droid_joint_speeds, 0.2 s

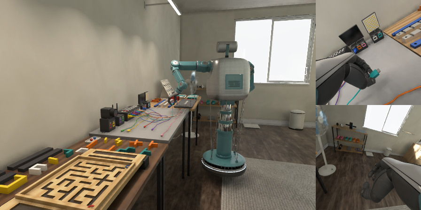R joints 32 24 -24 116 2 -98 82, 541 -235 188, 33 27 -91, 64 -77 0, 9, tips 18 30 106, 18 64 108, 6 43 74. L joints 135 81 92 114 -51 -79 -128, -70 588 84, 18 -6 -98, -19 -98 2, 10, tips 15 -34 124, 21 -63 125, 5 -56 125. Torso joints 350. Base. Camera -2094 899 436, 98 -8 -18, -8 -100 0

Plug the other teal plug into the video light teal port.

[0.00, 0.00, 0.00, 0.00, 0.00, 0.00, 0.00, 0.91, 0.000, 0.000, 0.000, 0.000, 0.000, 0.000, 0.000, 0.000, 0.000, 0.07, -0.43, 0.01, 0.37, 0.31, 0.24, 0.58, 1.00, 0.001, -0.017, -0.011, 0.000, 0.011, -0.004, -0.001, 0.006, -0.003, 0.000, 0.000, 0.000, 0.00]
